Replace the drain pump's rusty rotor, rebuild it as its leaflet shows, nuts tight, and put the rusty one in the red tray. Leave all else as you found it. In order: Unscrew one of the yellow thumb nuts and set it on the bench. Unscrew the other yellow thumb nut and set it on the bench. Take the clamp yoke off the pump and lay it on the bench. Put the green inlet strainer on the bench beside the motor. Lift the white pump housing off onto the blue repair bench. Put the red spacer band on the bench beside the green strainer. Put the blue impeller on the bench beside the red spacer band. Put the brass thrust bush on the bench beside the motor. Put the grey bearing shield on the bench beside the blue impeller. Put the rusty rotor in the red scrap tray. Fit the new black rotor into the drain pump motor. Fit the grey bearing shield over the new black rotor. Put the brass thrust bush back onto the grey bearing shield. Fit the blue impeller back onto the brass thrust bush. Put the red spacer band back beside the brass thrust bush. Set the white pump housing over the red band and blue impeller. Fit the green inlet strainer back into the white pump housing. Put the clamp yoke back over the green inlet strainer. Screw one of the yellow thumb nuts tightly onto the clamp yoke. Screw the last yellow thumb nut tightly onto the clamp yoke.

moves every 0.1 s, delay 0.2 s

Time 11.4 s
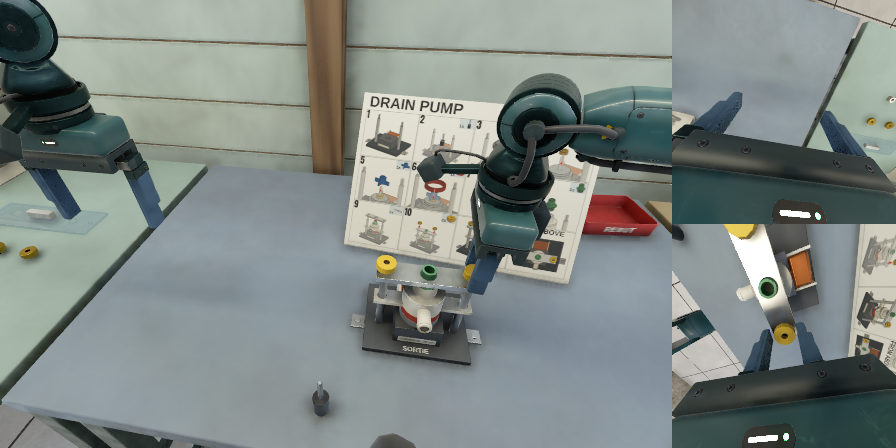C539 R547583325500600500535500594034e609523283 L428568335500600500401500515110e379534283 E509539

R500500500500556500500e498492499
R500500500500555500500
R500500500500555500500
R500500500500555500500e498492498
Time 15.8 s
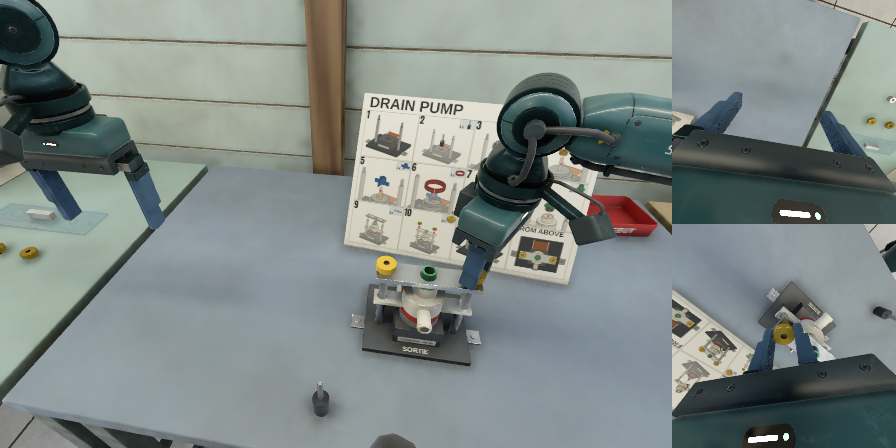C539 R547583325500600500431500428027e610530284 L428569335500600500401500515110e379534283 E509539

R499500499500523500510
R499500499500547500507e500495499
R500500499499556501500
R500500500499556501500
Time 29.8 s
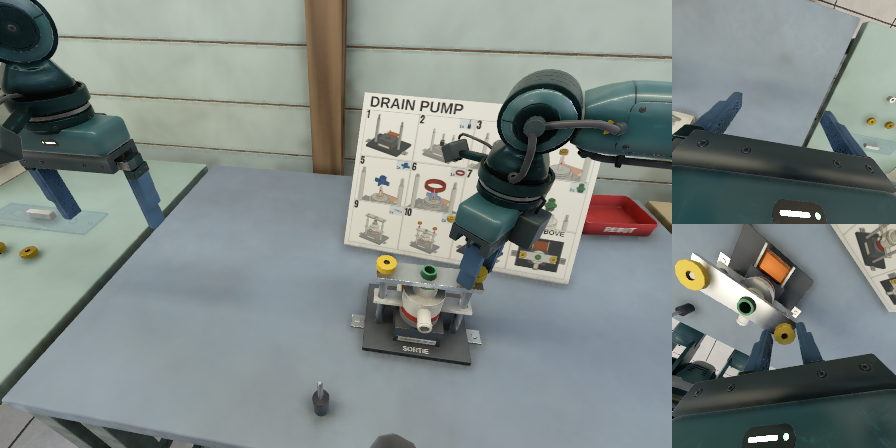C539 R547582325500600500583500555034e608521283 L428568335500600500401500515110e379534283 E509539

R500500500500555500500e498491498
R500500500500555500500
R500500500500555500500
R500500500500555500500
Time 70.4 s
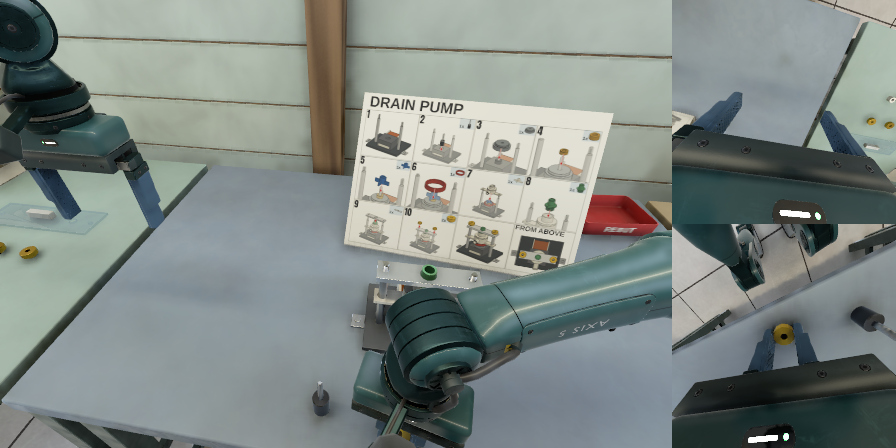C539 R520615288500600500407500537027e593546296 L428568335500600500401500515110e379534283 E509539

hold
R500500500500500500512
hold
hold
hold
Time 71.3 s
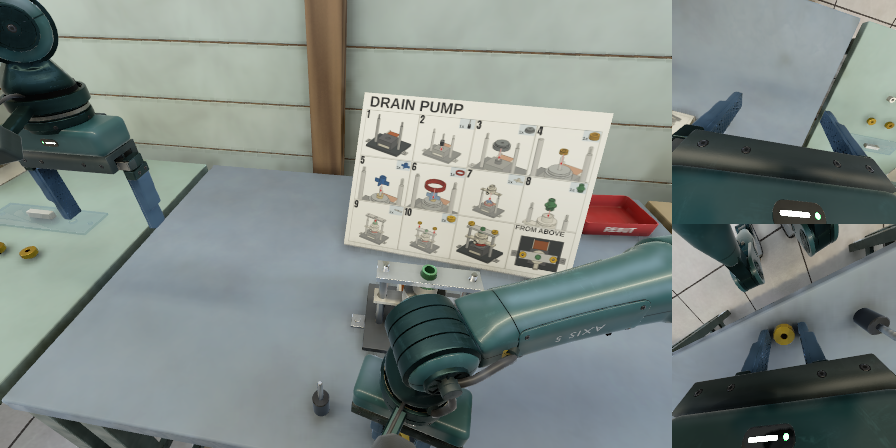C539 R520616289500600500407500537039e593547296 L428568335500600500401500515110e379534283 E509539

R504481505500514500507
R505482506500517500500e506487496 Le500499500
R505482507500518500500
R505481507500518500500
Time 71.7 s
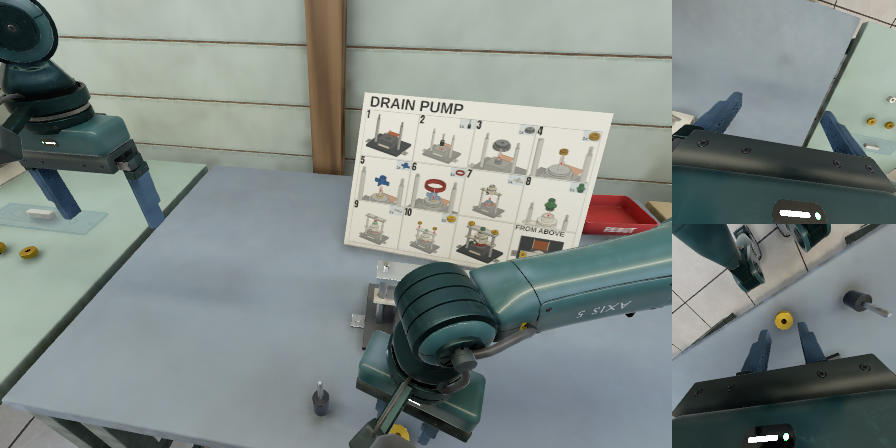C539 R522607290500600500412500548039e595542295 L428568335500600500401500515110e379534283 E509539

R506481507500518500500
R506482508500518500500
R506483508499518500500
R506482508499518500500
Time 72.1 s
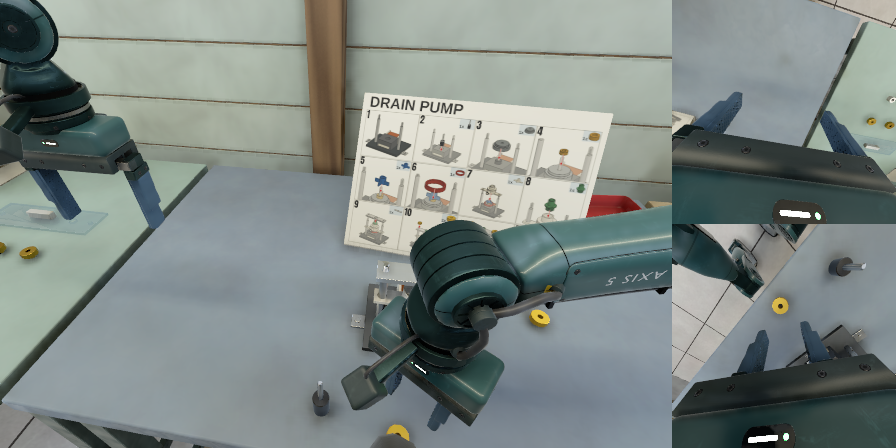C539 R524599293500600501428500570046e599537293 L428569335500600500401500515110e379534283 E509539

R506482508500518500500
R507482508500518500500
R507482508500518499500
R506482508500518499500
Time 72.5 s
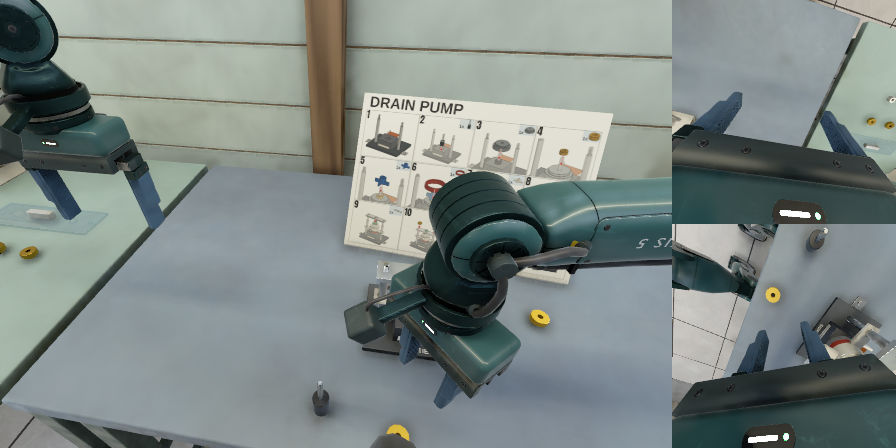C539 R527591296500600500450500587046e601533291 L428568335500600500401500515110e379534283 E509539

R506482508500518500500
R507482508500518500500e506487493
R507483508500518500500
R507483509500518500500
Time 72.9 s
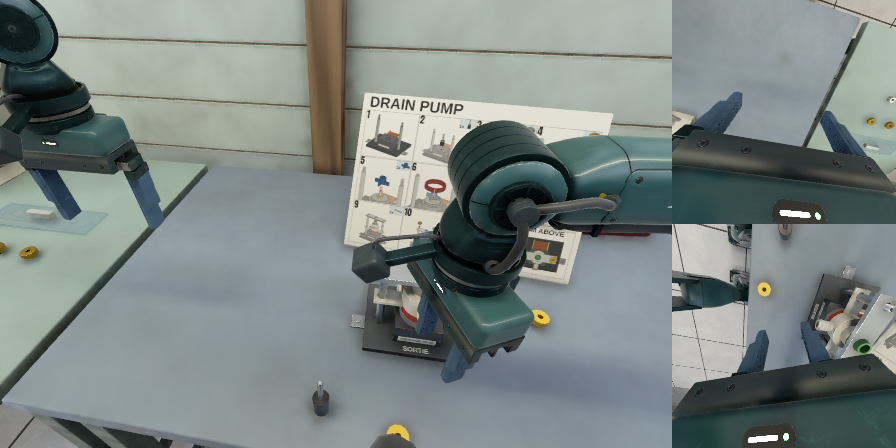C539 R529583300500600500476500597046e604529289 L428569335500600500401500515110e379534283 E509539

R508484510500517500500
R507488509500513500500
R506492508500509500500
R504496504
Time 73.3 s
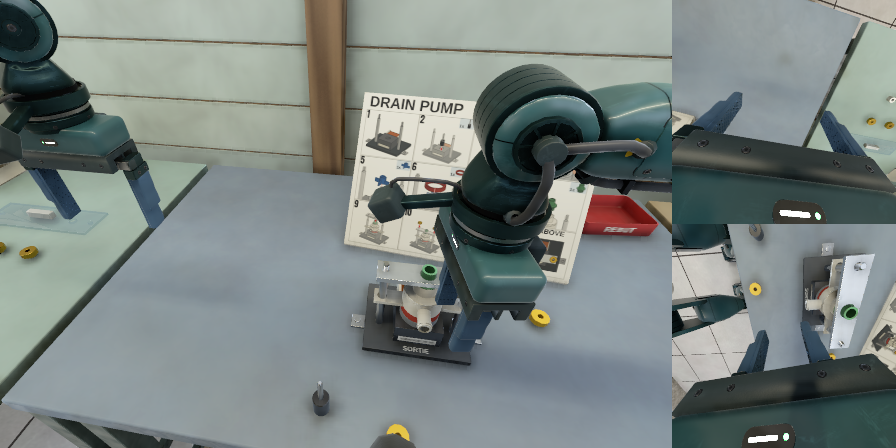C539 R533576303500600500502500600046e606524286 L428568335500600500401500515110e379534283 E509539

hold
hold
hold
B500498505
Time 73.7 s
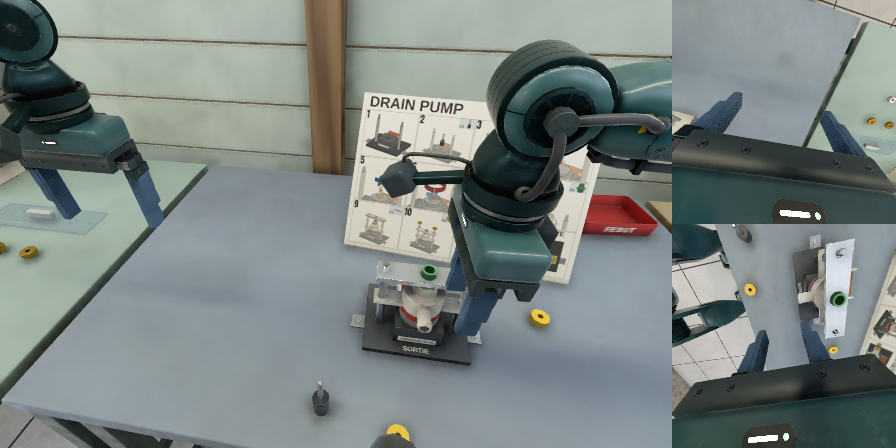C539 R534573305500600500510500599046e606523285 L428568335500600500401500515110e379534283 E509539

B501493519
B504487536
B506482549
B506481553
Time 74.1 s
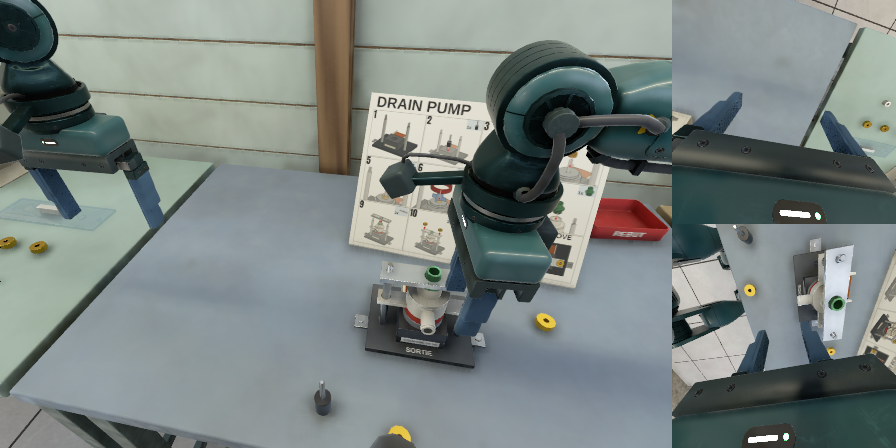C539 R534573305500600500510500599046e607523283 L428568335500600500401500515110e379534285 E509539

B505483548
B504488533
B502495515
R500500501
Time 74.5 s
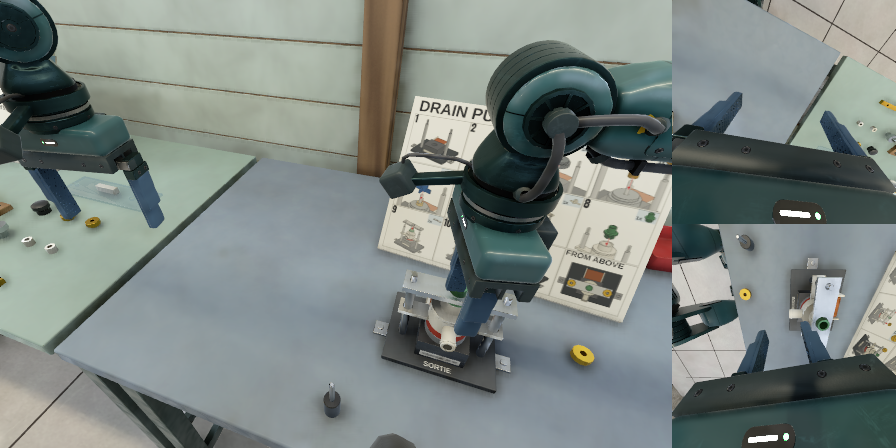C539 R534573305500600500510500599046e606523284 L428568335500600500401500515110e379534285 E509539

hold
hold
hold
E498500
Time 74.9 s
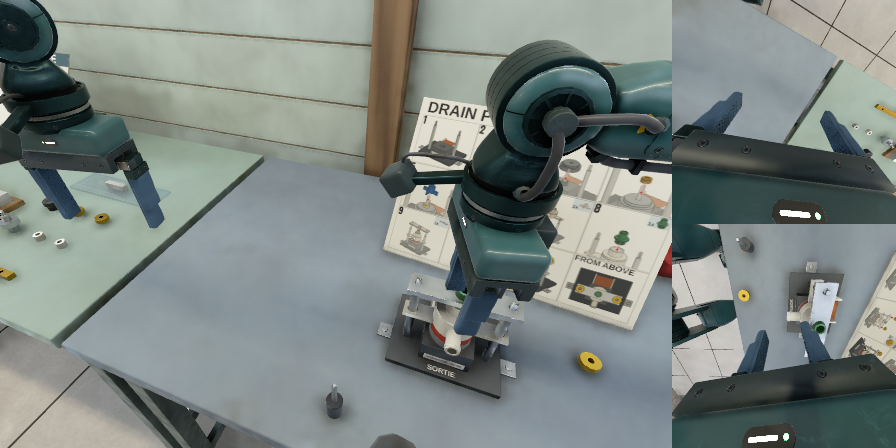C539 R534573306500600500510500599046e606523285 L428568335500600500401500515110e379534283 E509539

E481502
E452505
E424508
E413509
E425508
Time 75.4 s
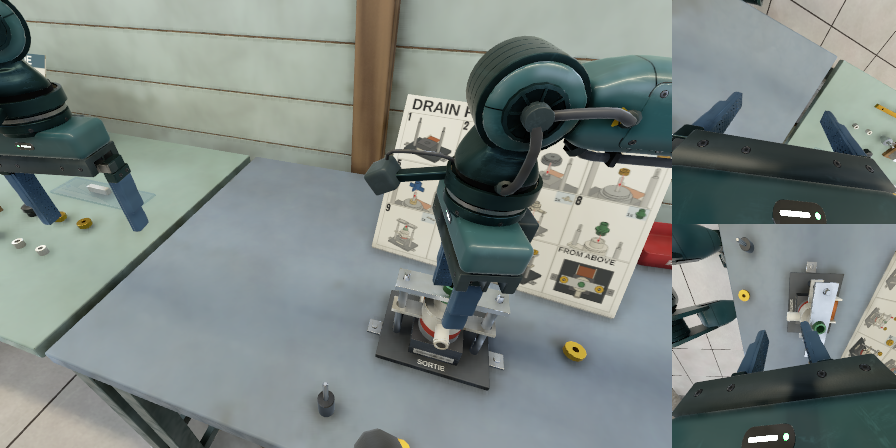C540 R529573308500600500503500600046e602523293 L421568329500600500400500508110e375534274 E505540

E453505
hold
hold
hold
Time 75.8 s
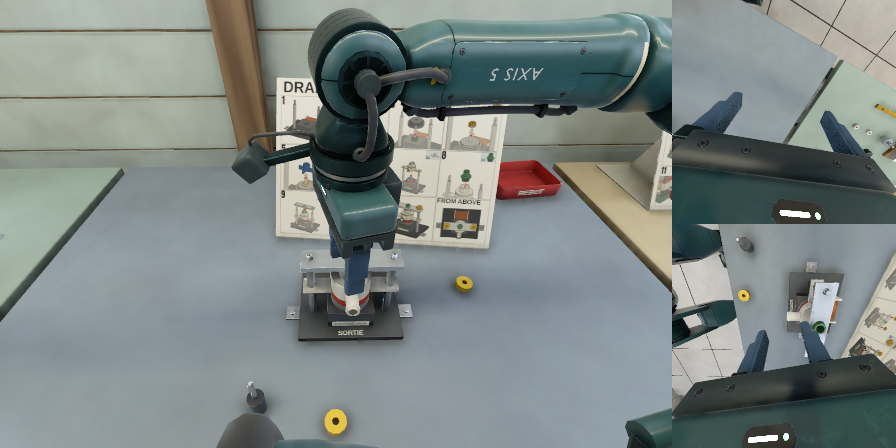C542 R503573313500600500471500596046e577522322 L394568299500600500403500475110e368533232 E486542

hold
hold
hold
R501498510500504500500
R502497521500509500500
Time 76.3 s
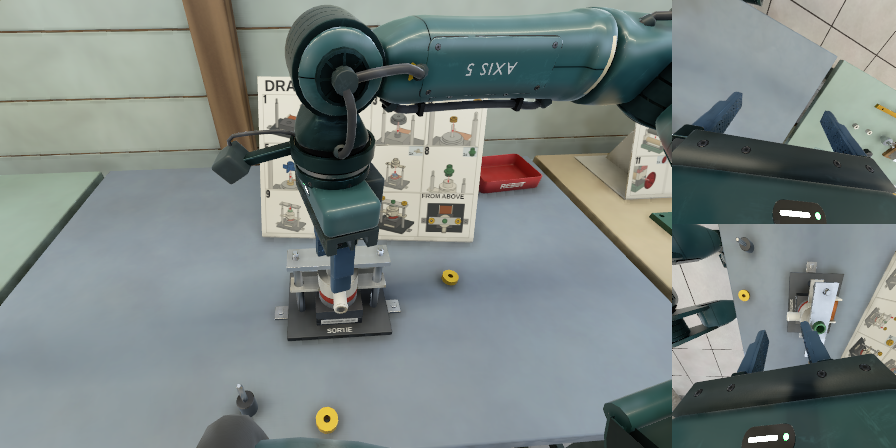C542 R500572313500600500468500595046e574522324 L392567296500600500404500473110e368533229 E484542

R504503528500513500500
R504511530500515500500
R503514525500513500500
R502513516500508499500
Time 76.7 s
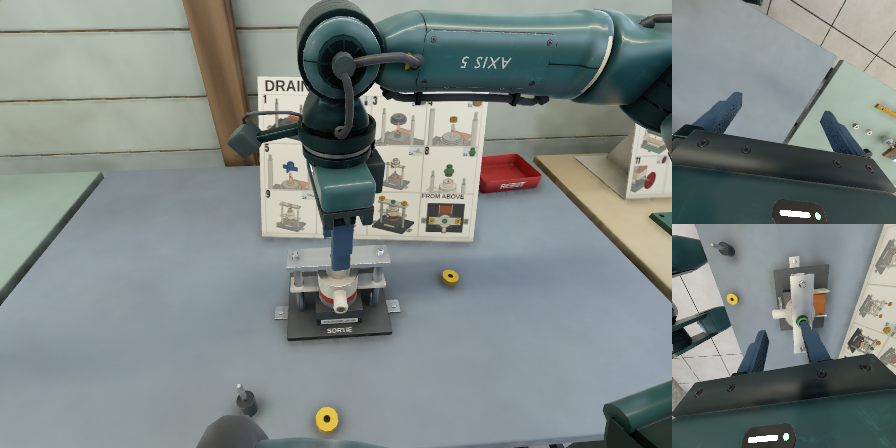C542 R501573322500600500483500598046e576523324 L392567296500600500404500473110e368533229 E484542

R501508507501504499500
hold
R500500500
hold
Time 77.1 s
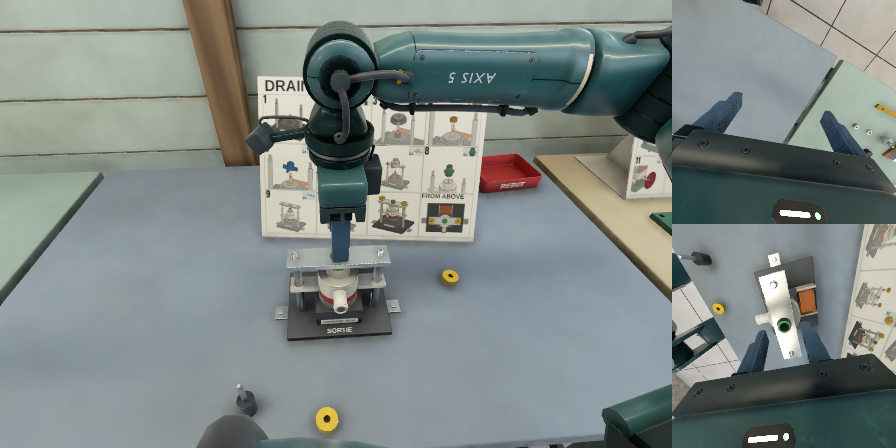C542 R502577328500600500494500600046e577526324 L392567296500600500404500473110e368533228 E484542

hold
hold
hold
R499500500
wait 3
R500507501
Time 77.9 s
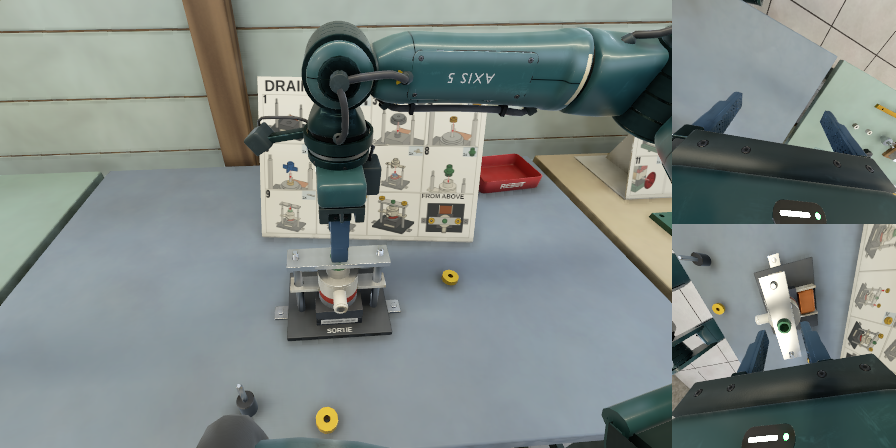C542 R502577328500600500493500600046e576526324 L392567296500600500404500473110e368533229 E484542

R501515501
R501517500
R500515500
R500509500
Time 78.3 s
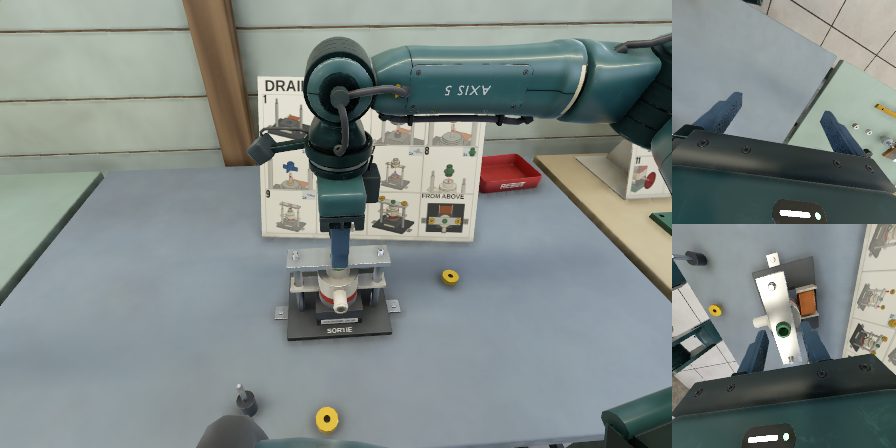C542 R502582329500600500493500600046e576527325 L392567296500600500404500473110e368533229 E484542

R500503500
R500500500500500501500
R500500500500500501460
R500500500500500500460
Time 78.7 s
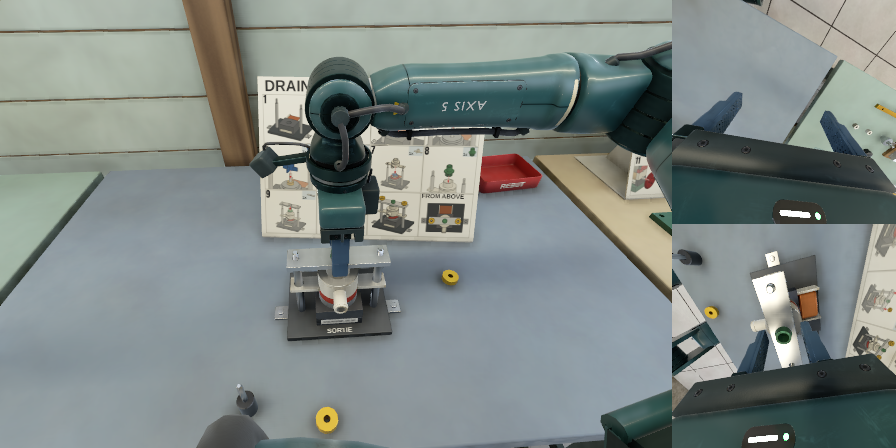C542 R502585329500600500493500600046e577529325 L392567296500600500404500473110e368533229 E484542

R500500500500500500460
R500500500500500500463
hold
hold
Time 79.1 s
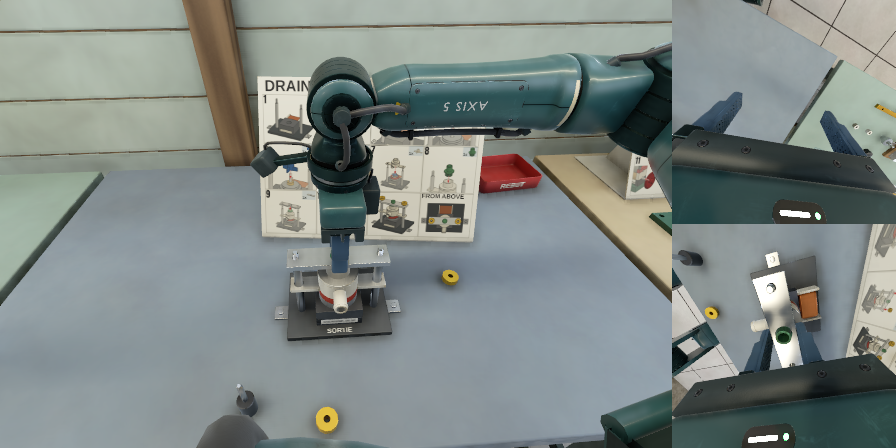C542 R502585329500600500493500600033e577530325 L392567296500600500404500473110e368533229 E484542

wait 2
R500487500
R502475501
R512473504
R526479507e523492490
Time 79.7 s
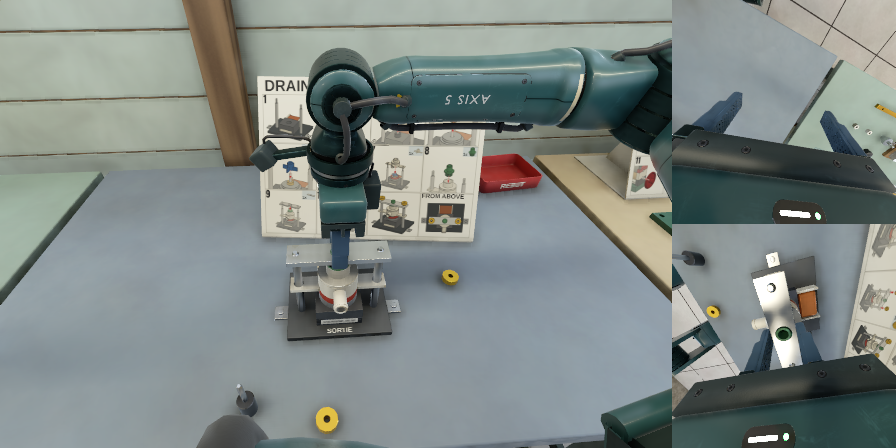C542 R502581329500600500493500600033e577529325 L392567296500600500404500473110e368533228 E484542

R539489510e535497485
R547498511e541503481
R551506512
R551509513
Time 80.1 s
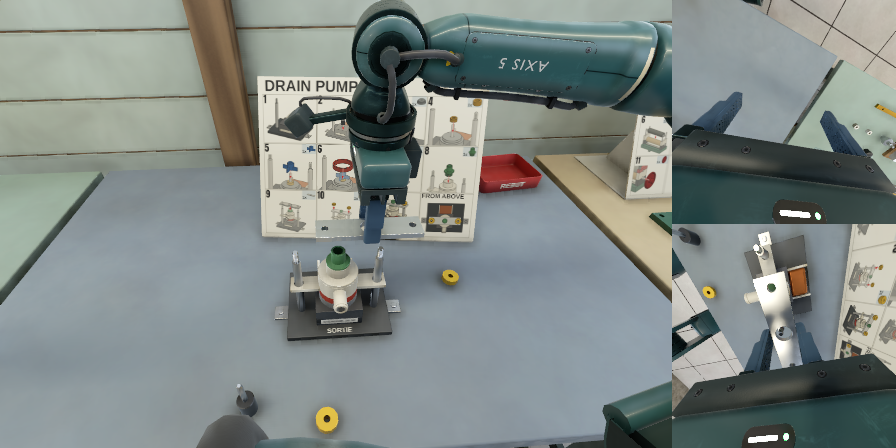C542 R515574332499600500493500600033e586525321 L392567296500600500404500473110e368533229 E484542

R550512512
R549514512500500499500
R549516512
R548518511
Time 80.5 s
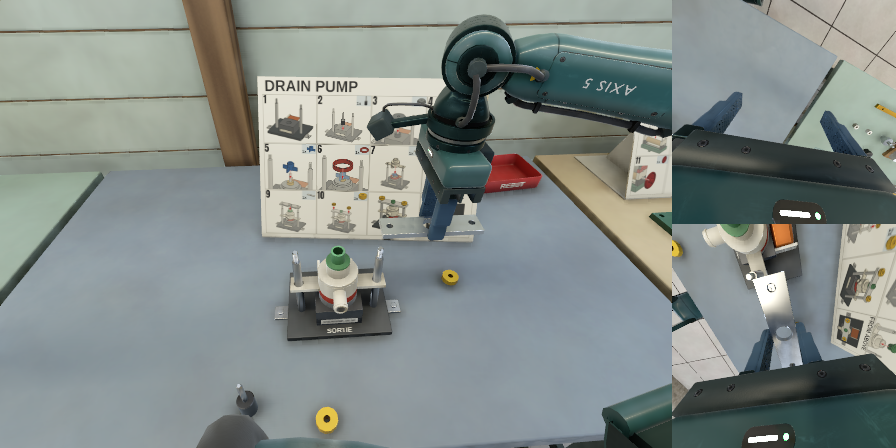C542 R537578337499600500493500600033e604531310 L392567296500600500404500473110e368533228 E484542

R547521511
R546523511
R544525511
R543529510
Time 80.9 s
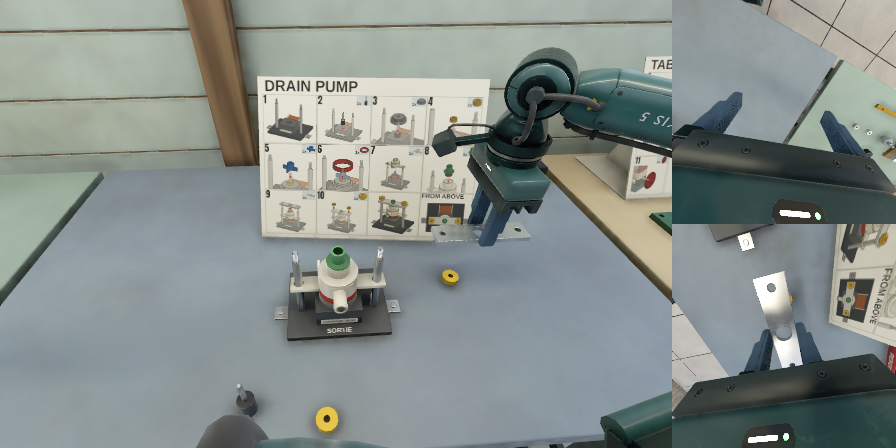C542 R558587342499600500493500600033e616537298 L392567296500600500404500473110e368533229 E484542

R540534509
R534537508
R524538506
R514537503
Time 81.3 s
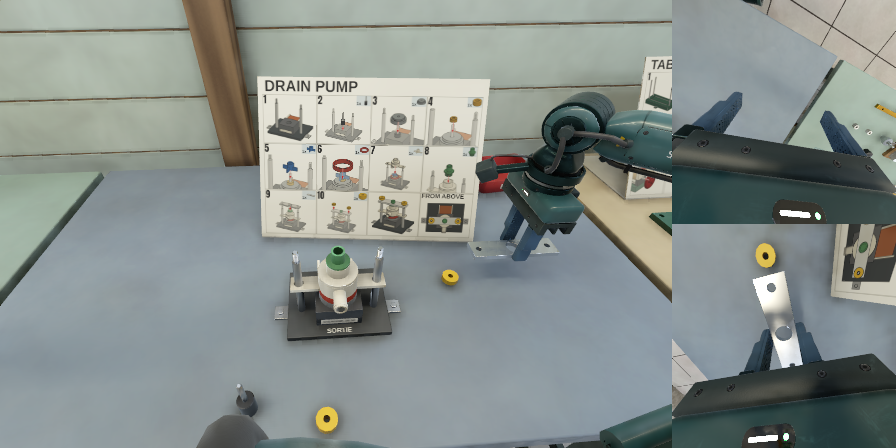C542 R575601347499600500493500600033e622540289 L392567296500600500404500473110e368533229 E484542

R506528501
R501516500
R500507500
R499502500
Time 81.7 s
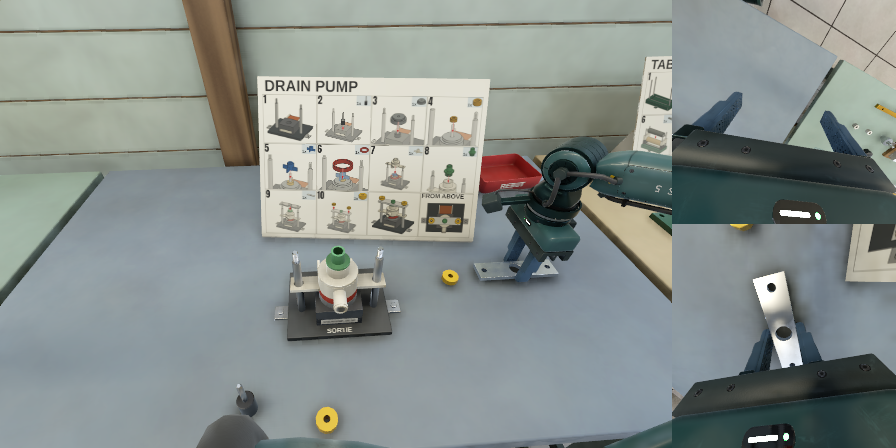C542 R581615348500600500493500600033e623543288 L392567296500600500404500473110e368533228 E484542

hold
hold
R500501500
R500500501500500500513
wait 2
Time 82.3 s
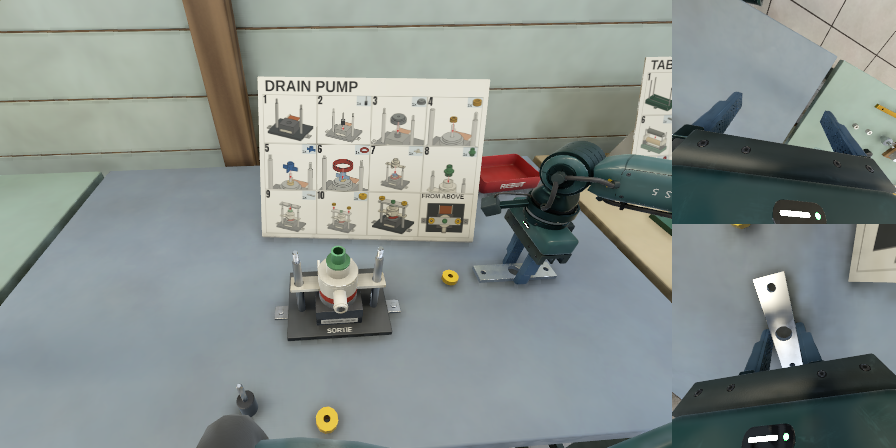C542 R581615348500600500493500600033e623543288 L392568296500600500404500473110e368533229 E484542

hold
R499498499
R494486498e500495501
R487473497e500493501
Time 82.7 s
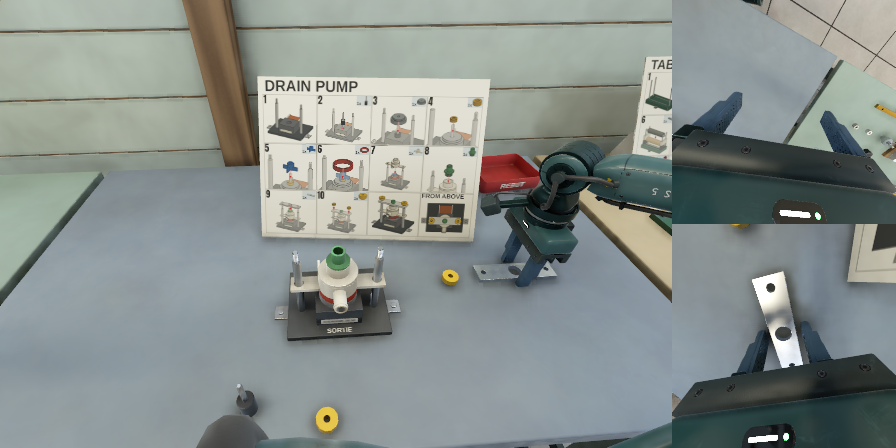C542 R581615348500600500493500600046e623543289 L392567296500600500404500473110e368533229 E484542

R475467495e498494506
R464468492500500500486e493495512
R458470490e490493517 Le500500499
R456472489e485490521
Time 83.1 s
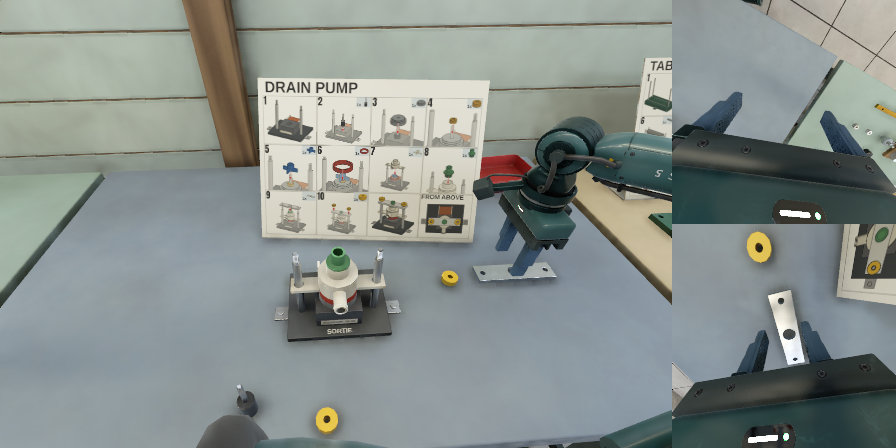C542 R573605346500600500493500600046e622542289 L392568296500600500404500473110e368533228 E484542

R455475489e484491523
R453476489
R453478488
R453479489
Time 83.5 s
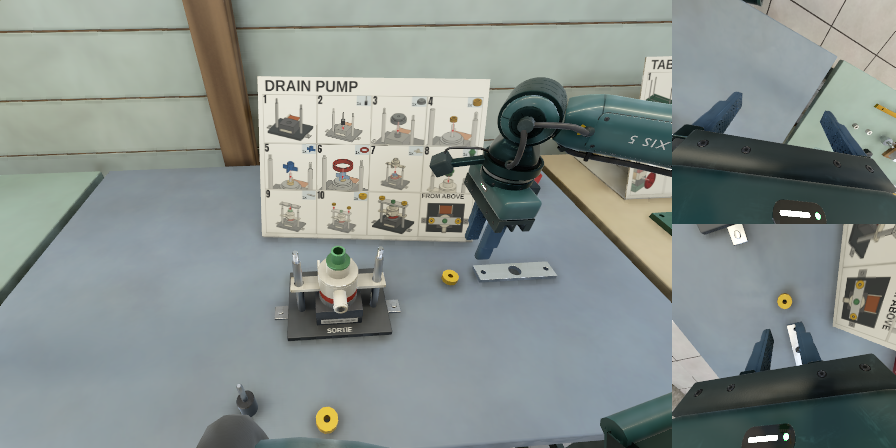C542 R554592341500600501493500600032e617538298 L392568296500600500404500473110e368533228 E484542

R452480489
R452481488e467486526
R452483488e465484524
R451485488
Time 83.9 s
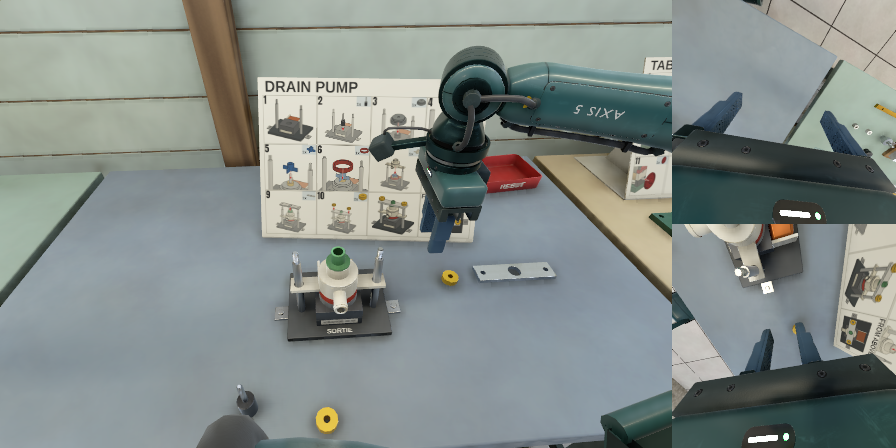C542 R533583336500600500493500600032e605534310 L392568296500600500404500473110e368533228 E484542

R450488488
R452492488
R462501491
R474508494
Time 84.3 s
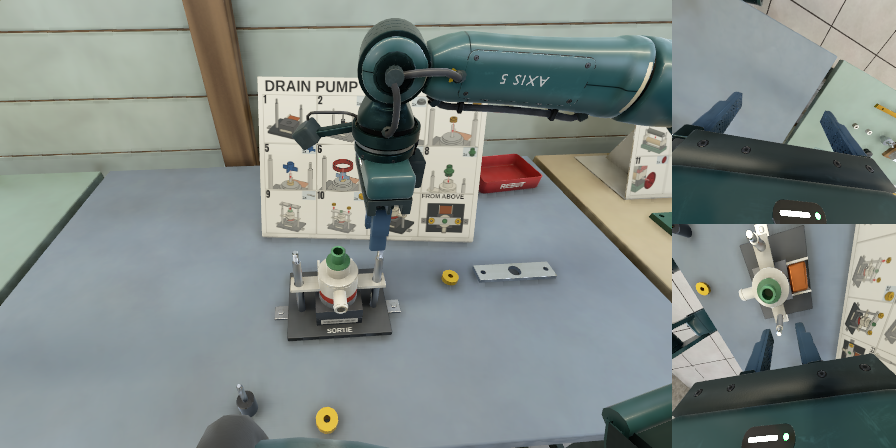C542 R512577331501600500493500600032e588527320 L392567296500600500404500473110e368533228 E484542

R487508497
hold
hold
hold
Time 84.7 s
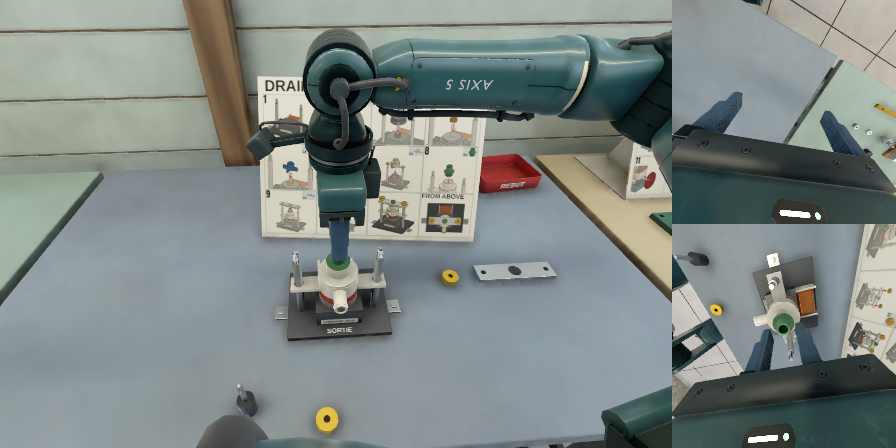C542 R502579329500600500493500600032e576527325 L392568296500600500404500473110e368533228 E484542

hold
R500506500
R500512500
R501514500499500500500
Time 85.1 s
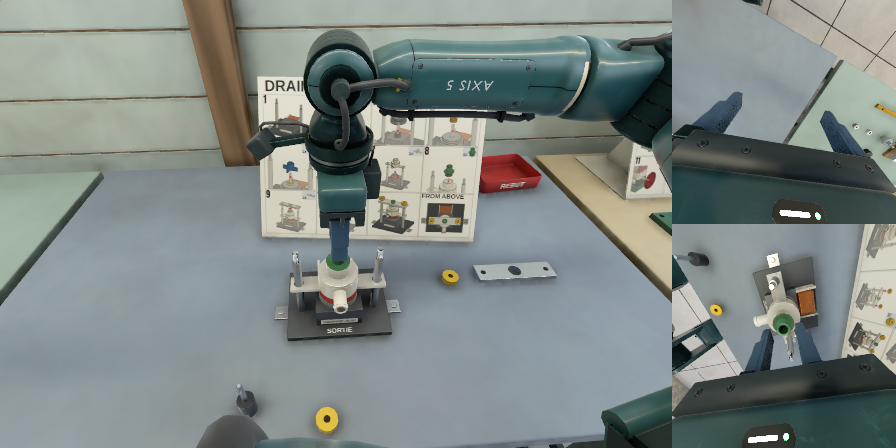C542 R502579329500600501493499600032e577527325 L392568296500600500404500473110e368533228 E484542

R501512500
R500507500e501500500
R500502500
hold
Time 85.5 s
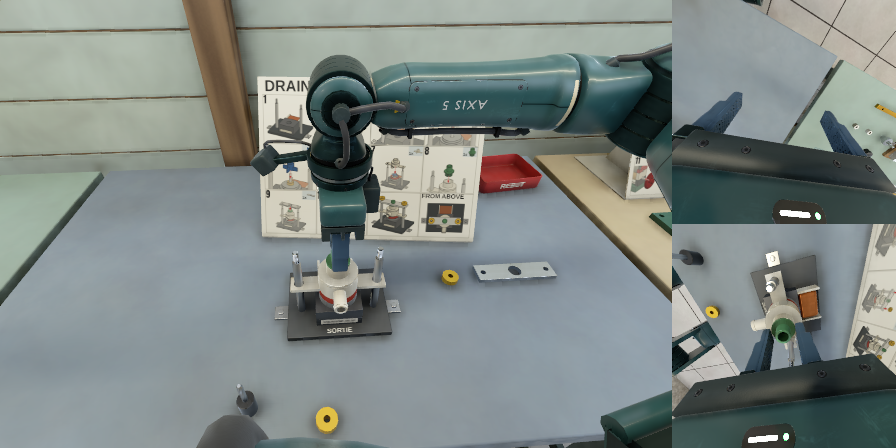C542 R502585329500600499493501600032e577530325 L392567296500600500404500473110e368533228 E484542

R500500500500500500468
hold
hold
hold
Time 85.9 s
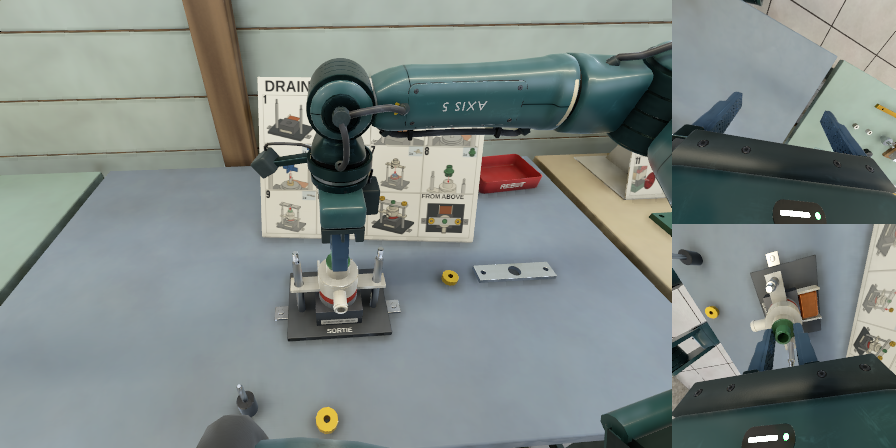C542 R502585329500600500493500600022e577529325 L392568296500600500404500473110e368533228 E484542

hold
hold
R500487500
R497474499
R484468497
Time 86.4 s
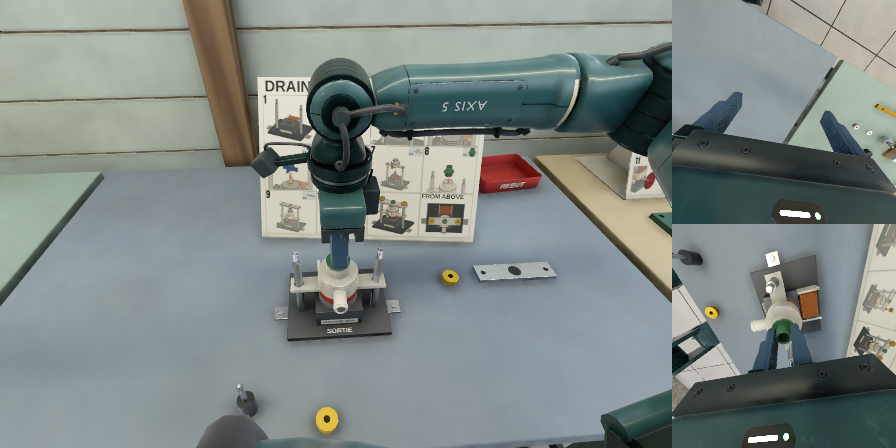C542 R502585329500600499493501600019e577529325 L392568296500600500404500473110e368533228 E484542

R469469495
R458482493
R452497491
R454514491
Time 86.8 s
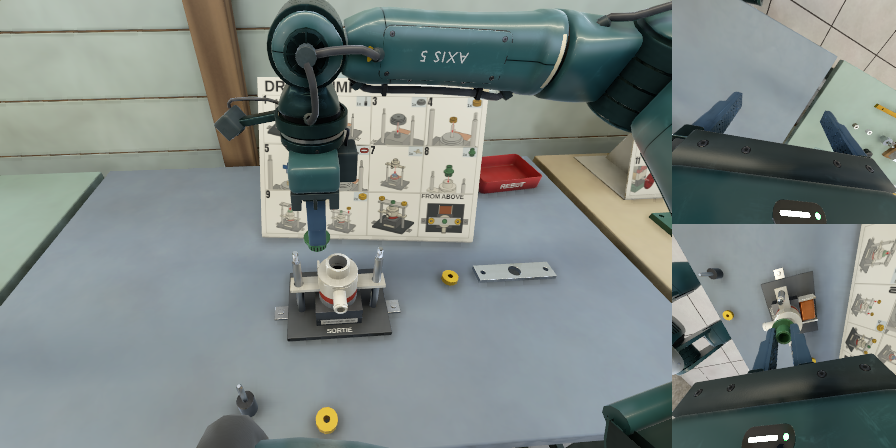C542 R493571327500600500493500600019e570523325 L392568296500600500404500473110e368533228 E484542

R459527493e461509502
R467538494e469513501
R474545495e474519501
R482549496e483526502
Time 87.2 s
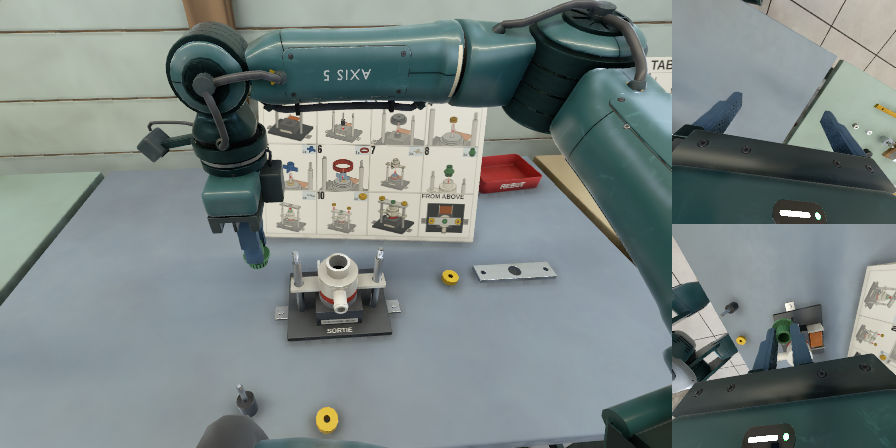C542 R474579324501600499493501600019e550524327 L392568296500600500404500473110e368533228 E484542

R488551497e488528502
R494548499e492525501
R497543499e495521500
R499529500
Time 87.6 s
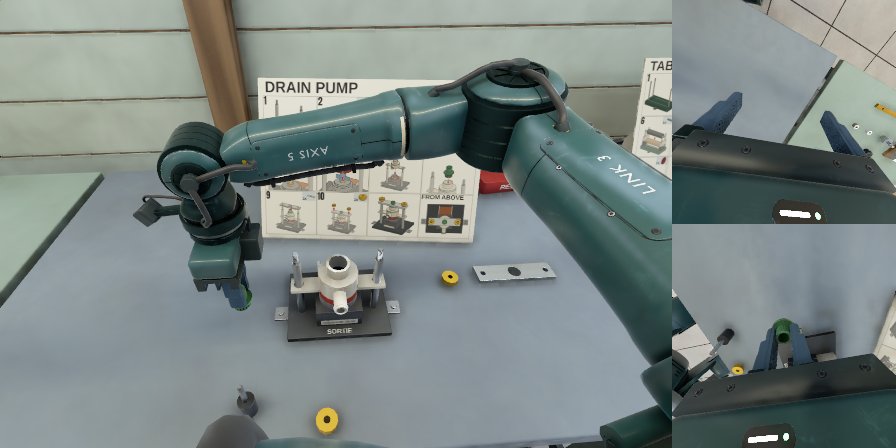C542 R467601322501600499494501600019e541535327 L392568296500600500404500473110e368533228 E484542

R500516500
R500508500
hold
hold
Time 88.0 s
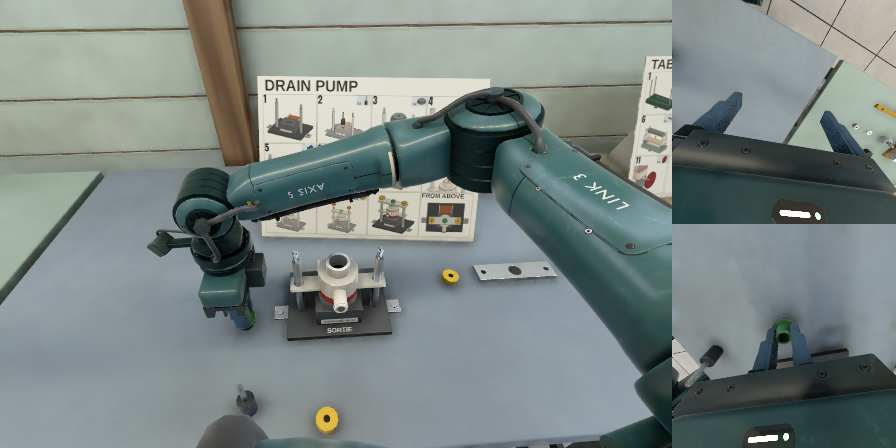C542 R466611322500600500494500600019e539541327 L392567296500600500404500473110e368533229 E484542

R500501500
R500500500500500500513
hold
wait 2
R500497500
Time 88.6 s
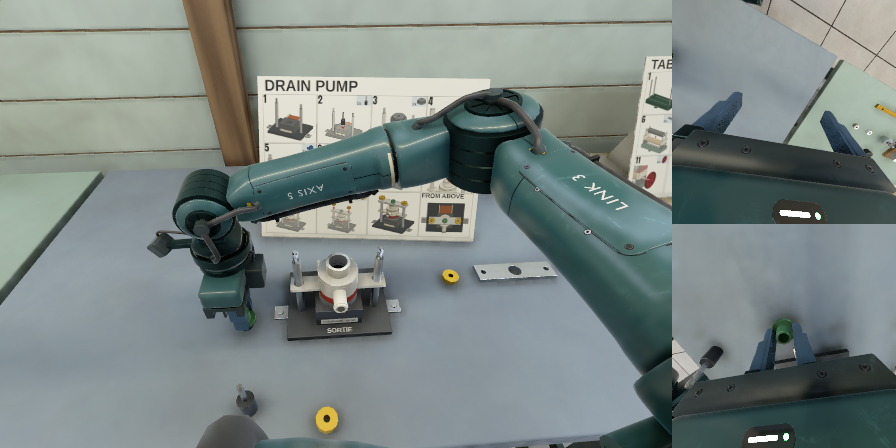C542 R466611322500600500494500600028e539541327 L392567296500600500404500473110e368533228 E484542

R500487500
R501475501
R504464501
R509458502500500500514
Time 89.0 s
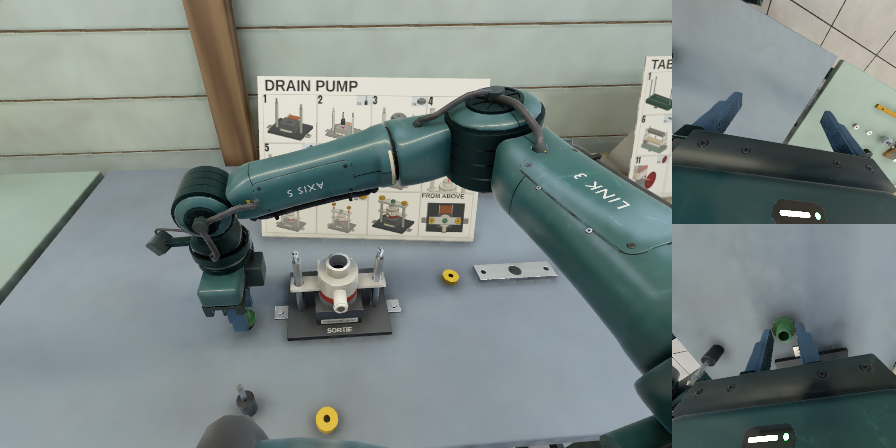C542 R466609322500600500494500600032e539540327 L392567296500600500404500473110e368533228 E484542

R517457503
R524459505
R530463506
R536468507
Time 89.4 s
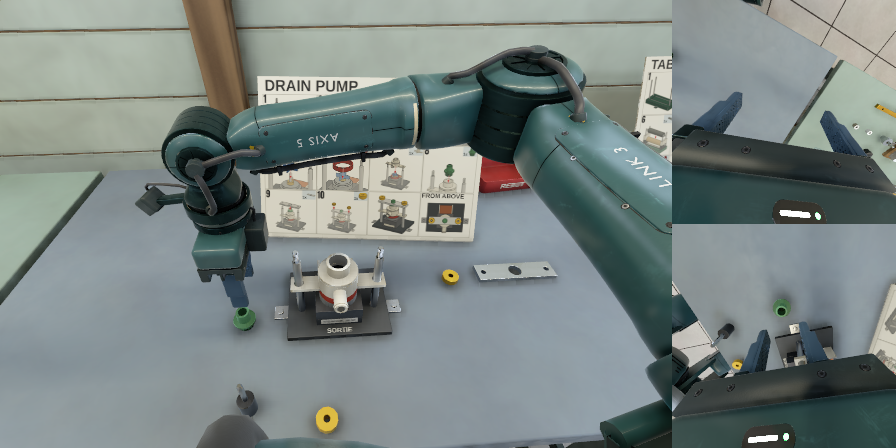C542 R470591323500600500493500600046e545531328 L392567296500600500404500473110e368533229 E484542

R540476507
R543485508
R543499508
R538512507
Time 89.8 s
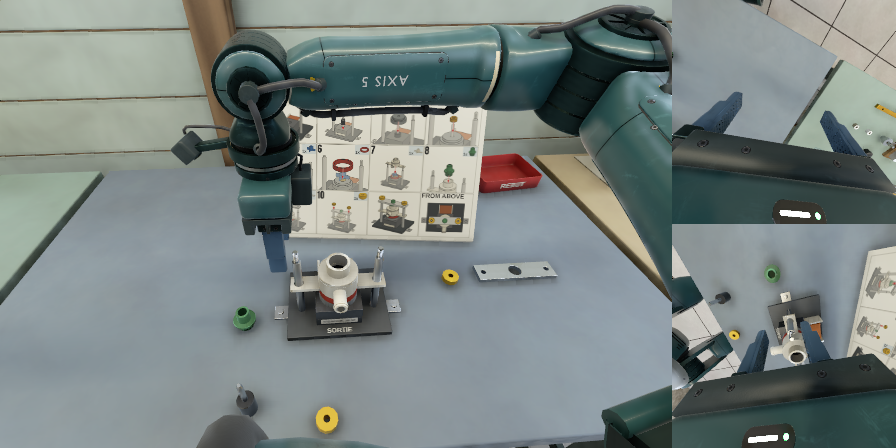C542 R485577326499600500493500600046e560525327 L392567296500600500404500473110e368533228 E484542

R525520504e523509496
R512521502e512506498
R504514501e503505500
hold
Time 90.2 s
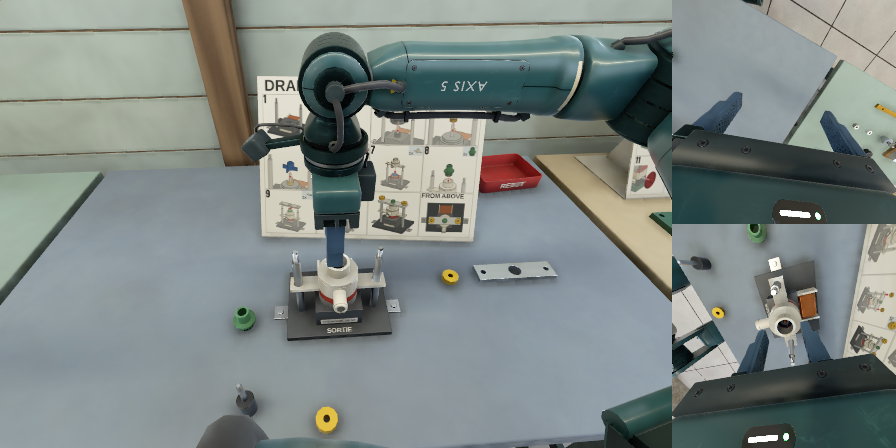C542 R501581328499600500493500600046e576527325 L392567296500600500404500473110e368533228 E484542

hold
hold
R499506499
R499512500
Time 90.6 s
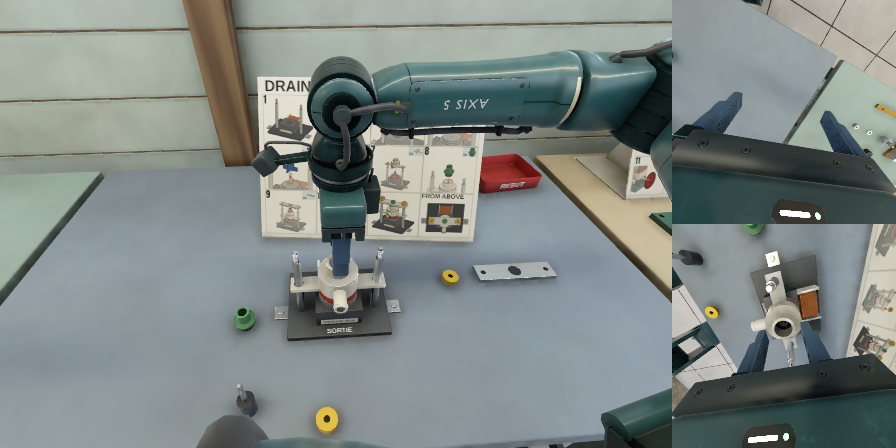C542 R502585329500600500493500600046e577529325 L392568296500600500404500473110e368533228 E484542

R500514500
R500511500
R500506500
R500502500
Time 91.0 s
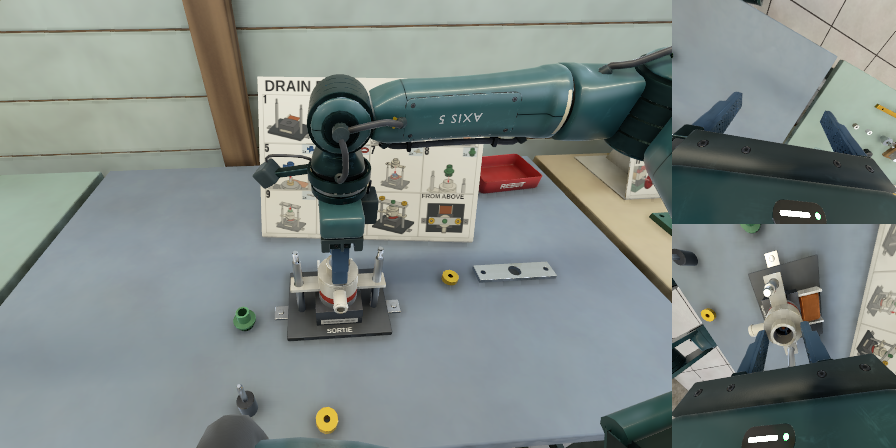C542 R502589329500600500493500600046e577531325 L392568296500600500404500473110e368533228 E484542

hold
R500500500500500500460
R500500500500500500460
R500500500500500500460
